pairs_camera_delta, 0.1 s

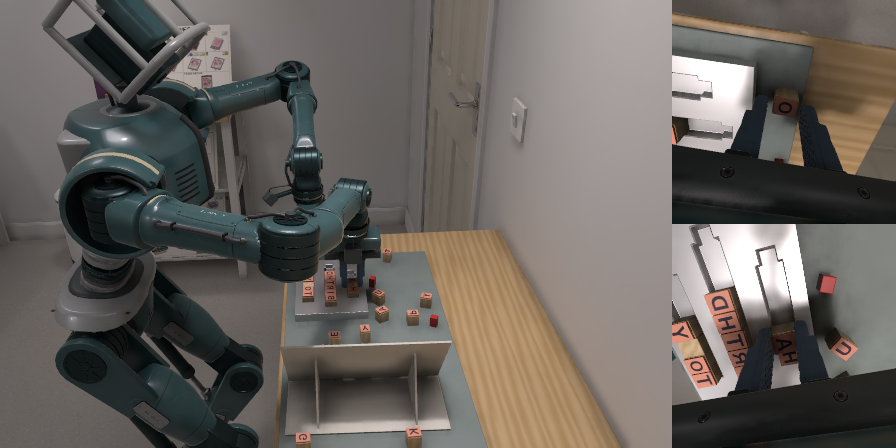R 33 117 1252, 2 82 57, 100 -4 3, 21. L -58 51 1384, 3 88 48, 5 -48 88, 31. Base. Camera 751, -3 -88 -48

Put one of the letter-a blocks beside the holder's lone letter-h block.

R: position x=+0 y=+6 z=+1 grip=-21 | L: position x=+1 y=+9 z=+5 rotation rx=+0.0 ry=+0.1 rz=-0.1 | base forward=+0 left=+0 turn_left=+0.0
